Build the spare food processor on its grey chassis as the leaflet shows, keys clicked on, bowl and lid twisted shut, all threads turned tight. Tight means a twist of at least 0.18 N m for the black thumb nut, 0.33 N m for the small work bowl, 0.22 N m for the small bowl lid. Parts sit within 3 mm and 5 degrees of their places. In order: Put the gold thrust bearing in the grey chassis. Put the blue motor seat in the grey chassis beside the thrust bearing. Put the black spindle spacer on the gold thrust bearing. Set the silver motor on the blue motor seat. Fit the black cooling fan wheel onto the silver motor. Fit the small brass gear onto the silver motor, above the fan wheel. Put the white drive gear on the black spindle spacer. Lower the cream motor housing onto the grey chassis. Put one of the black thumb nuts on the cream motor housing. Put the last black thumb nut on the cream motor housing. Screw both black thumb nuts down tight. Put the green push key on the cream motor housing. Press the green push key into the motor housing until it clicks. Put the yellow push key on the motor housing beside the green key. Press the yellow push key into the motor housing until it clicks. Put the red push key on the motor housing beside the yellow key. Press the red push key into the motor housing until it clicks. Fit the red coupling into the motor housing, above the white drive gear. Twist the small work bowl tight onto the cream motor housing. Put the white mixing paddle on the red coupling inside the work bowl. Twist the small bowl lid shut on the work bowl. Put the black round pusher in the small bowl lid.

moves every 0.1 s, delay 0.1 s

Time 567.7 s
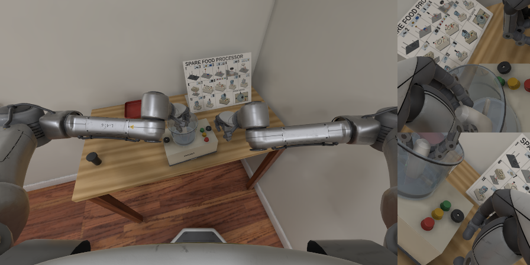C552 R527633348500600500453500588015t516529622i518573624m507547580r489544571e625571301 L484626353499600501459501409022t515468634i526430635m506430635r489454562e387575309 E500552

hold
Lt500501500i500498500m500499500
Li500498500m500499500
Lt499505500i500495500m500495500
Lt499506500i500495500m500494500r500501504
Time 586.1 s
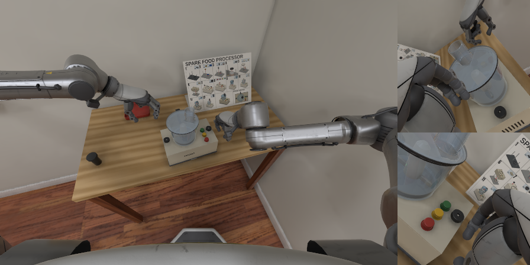C552 R527633348500600500453500588015t516529622i518573624m507547580r489544571e625571301 L445608348502600501407502463057t513486634i526413635m507412636r489457571e358534281 E500552

L454518491499499500500
L454518491
L454518491500499501500
L454518491
L454518491e495497484
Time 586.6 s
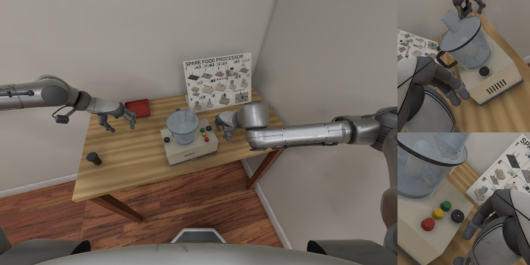C552 R527633348500600500453500588015t516529622i518573624m507547580r489544571e625571301 L420619344502600501408502462057t513486634i526413635m507412636r489457571e352534267 E500552

L454518491
L454518491500499501500
L454518490
L454518490
L454518491499499500500
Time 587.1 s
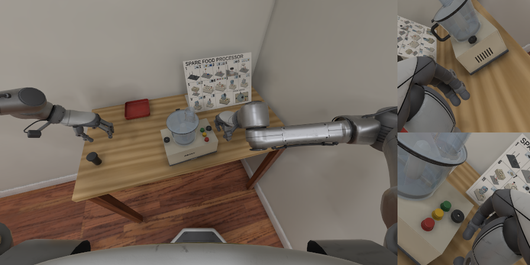C552 R527633348500600500453500588015t516529622i518573624m507547580r489544571e625571301 L394629340501600501408502461057t513486634i526413635m507412636r489457571e350534259 E500552

L455519491
L457518492
L466517493
L476514495
L488508497
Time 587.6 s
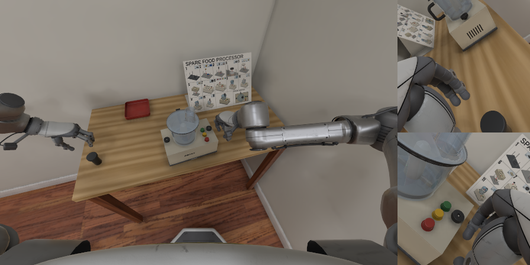C552 R528633348500600500453500588015t516529622i518573624m507547580r489544571e625571301 L372639336502600500408502460057t513486634i526413635m507412636r489457571e349539258 E500552

L497502498
hold
hold
hold
hold
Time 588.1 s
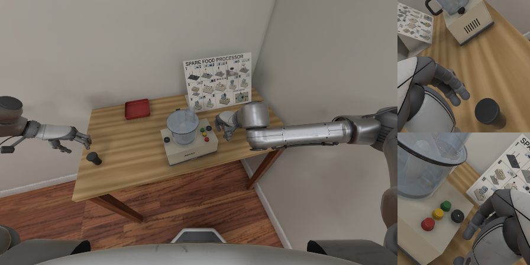C552 R527633348500600500453500588015t516529622i518573624m507547580r489544571e625571301 L370641336502600500408502460057t513486634i526413635m507412636r489457571e349540259 E500552

L502498500e501499503
Le501499503
hold
hold
L501499499
L503501499
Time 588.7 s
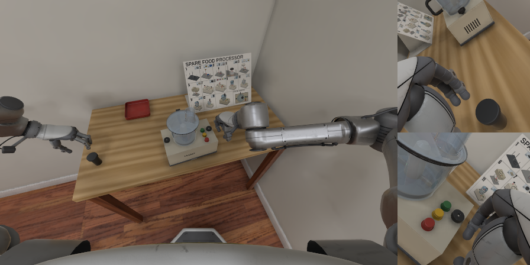C552 R527633348500600500453500588015t516529622i518573624m507547580r489544571e625571301 L370641336502600500408502460057t513486634i526413635m507412636r489457571e349540259 E500552

L511509496
L518518494
L519521494
L515521495
L509519497
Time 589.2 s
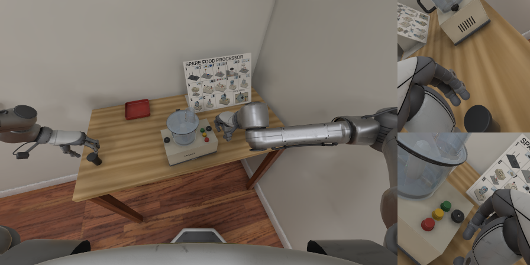C552 R527633348500600500453500588015t516529622i518573624m507547580r489544571e625571301 L377651334502600500408501460057t513486634i526413635m507412636r489457571e349544261 E500552

L503516499e503509510
L501509499e502506507
Le501503501
hold
hold
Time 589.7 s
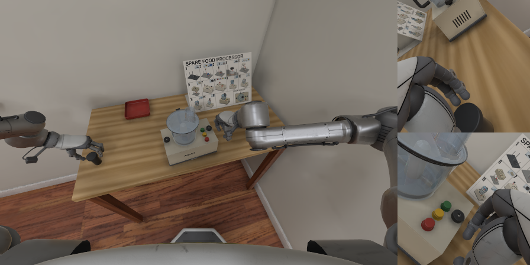C552 R527632348500600500453500588015t516529622i518573624m507547580r489544571e625571301 L378655334502600500408502460057t513486634i526413635m507412636r489457571e350546262 E500552

Lt500497500i500502500m500502500
Lt501494500i500505500m500505500
Lm500505500
Lt501496500i500505500m500505500
Lt501497500i500505500m500505500
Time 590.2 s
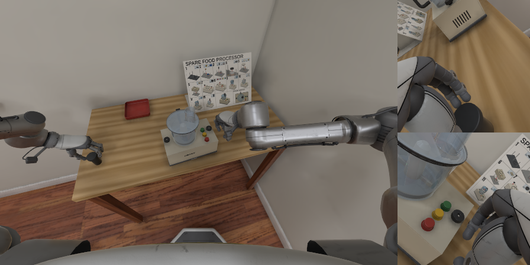C552 R527633348500600500453500588015t516529622i518573624m507547580r489544571e625571301 L378655334502600500408502460046t514480634i526418635m507418636r489457571e350546262 E500552

Lt500497500i500505500m500506500
Lt501497500i500505500m500506500
Lt500501500i500505500m500500499
Lt500499500i500501500m500502499
Lt500493500i500501500m500503499r500500499
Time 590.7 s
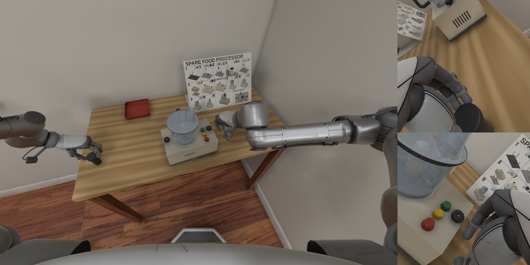C552 R527632348500600500453500588015t516529622i518573624m507547580r489544571e625571301 L378655334502600500408502460042t513481634i526424636m507422635r489457571e350546262 E500552

Lt501489499i499502499m500505499r500500497
Lt501490498
Lt501490498i499505499m500506499r500500497
Lt501491498r500500497
Lt501491499r500500497
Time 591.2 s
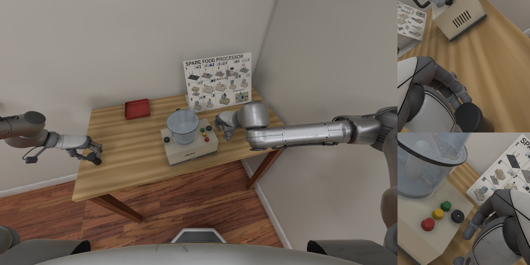C552 R527632348500600500453500588015t516529622i518573624m507547580r489544571e625571301 L378655334502600500408502460040t514479634i525423635m507422636r489457567e350546262 E500552

Lt501491499r500500497
L501498499
L501497499t501490498r500499497
L501495499t501490498
L501493499t501490498r500499498
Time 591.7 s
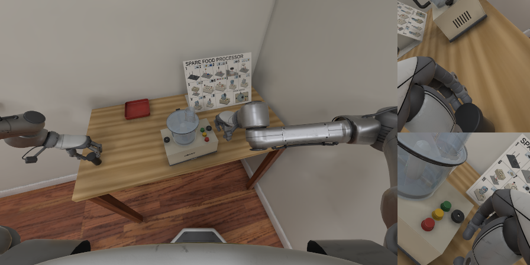C552 R527633348500600500453500588015t516529622i518573624m507547580r489544571e625571301 L378654334502600500408502460040t514479634i525423635m507423636r489456562e350545262 E500552

L501491499t500490499m500506498r500499498
L501489498
L501487498t500490499r500498499
L501486499t500490499
L501490499t500490499
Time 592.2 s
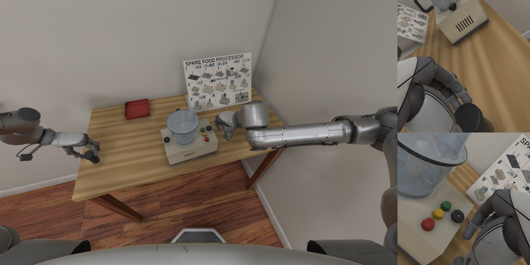C552 R527632348500600500453500588015t516529622i518573624m507547580r489544571e625571301 L378648334501600500408501460040t514479634i525424635m507423635r489454560e349542260 E500552

Lt500490498
Lt500490498
L501499500t500490498
Lt500490499
Lt500490499
